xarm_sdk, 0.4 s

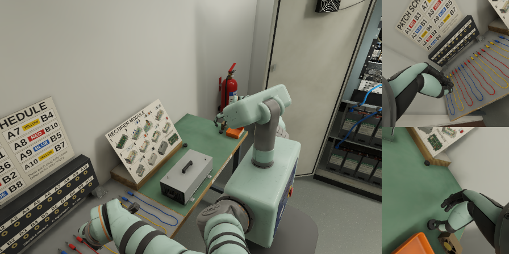R 451 -619 77, 0 1 -100, 94 33 1, 32, tips 13 17 104, 20 62 105, 5 61 105. L 300 440 371, 0 0 -100, -99 -17 0, 0, tips 12 -35 104, 20 -41 105, 5 -42 105. Base. Camera -121 598 995, 46 -69 -57, -85 -53 -4
right.set_servo_cartesian([451.5, -618.8, 76.8, 179.7, -0.8, 109.4])
right.set_gripper_position(342)
right.move_thumb(12.6, 16.7, 103.8)
right.move_index(20.2, 62.1, 105.2)
right.move_middle(5.1, 61.3, 104.8)
left.set_servo_cartesian([299.5, 439.6, 371.3, -179.9, -0.1, -80.2])
left.set_gripper_position(0)
left.move_thumb(12.4, -35.1, 103.8)
left.move_index(20.1, -41.3, 105.0)
left.move_middle(5.3, -41.6, 105.0)
base.move(0.0, 0.0, 0.0)

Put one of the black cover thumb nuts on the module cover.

right.set_servo_cartesian([454.1, -636.1, 55.7, 180.1, -0.2, 104.8])
right.set_gripper_position(340)
right.move_thumb(12.7, 16.5, 103.8)
right.move_index(20.1, 62.6, 105.2)
right.move_middle(5.1, 61.4, 104.7)
left.set_servo_cartesian([299.9, 439.4, 371.3, -179.9, -0.1, -80.1])
left.move_thumb(11.5, -38.6, 102.2)
left.move_index(19.6, -39.8, 104.5)
left.move_middle(5.5, -39.5, 104.8)
